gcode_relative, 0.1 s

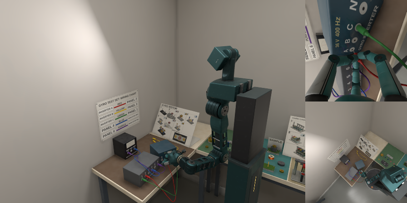R 338 183 62, 82 4 -58, -55 39 -74, 1, tips 0 -2 145, 11 6 149, -11 6 149. Base. Camera -456 961 867, 72 -62 -31, -67 -75 -4

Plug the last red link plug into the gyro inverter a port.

G91 G1 X1.4 Y0.0 Z0.7 A0.0 B0.0 C0.0 S21.9
